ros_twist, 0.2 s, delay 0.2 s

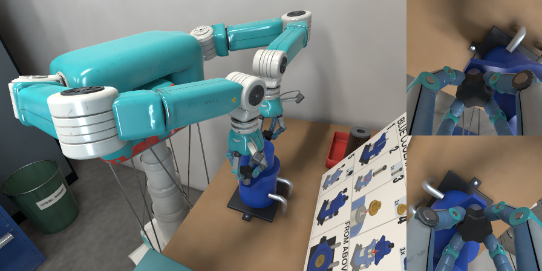R 426 20 183, 0 1 -100, -99 -14 0, 30, tips 0 -22 123, 23 0 123, 0 22 123, -23 0 123. L 376 189 182, -1 0 -100, 100 7 -1, 31, tips 0 22 122, 23 0 123, 0 -22 122, -23 0 122. Base. Camera 713 -342 596, -64 54 -54, 69 71 -12

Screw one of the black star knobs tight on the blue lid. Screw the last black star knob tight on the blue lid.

right_twist: {linear: {x: 0.000, y: -0.002, z: 0.001}, angular: {x: 0.01, y: -0.01, z: -2.20}}
right_gripper: {position: 0.015}
right_thumb: {thumb_x: 0.000, thumb_y: 0.003, thumb_z: -0.005}
right_index: {index_x: -0.008, index_y: 0.000, index_z: -0.008}
right_middle: {middle_x: 0.000, middle_y: -0.007, middle_z: -0.008}
right_ring: {ring_x: 0.007, ring_y: 0.000, ring_z: -0.008}
left_twist: {linear: {x: -0.002, y: -0.003, z: 0.001}, angular: {x: 0.01, y: 0.02, z: -2.10}}
left_gripper: {position: 0.015}
left_thumb: {thumb_x: 0.000, thumb_y: -0.005, thumb_z: -0.005}
left_index: {index_x: -0.008, index_y: 0.000, index_z: -0.008}
left_middle: {middle_x: 0.000, middle_y: 0.008, middle_z: -0.008}
left_ring: {ring_x: 0.005, ring_y: 0.000, ring_z: -0.008}
cmd_vel: {linear: {x: 0.000, y: 0.000}, angular: {z: 0.00}}
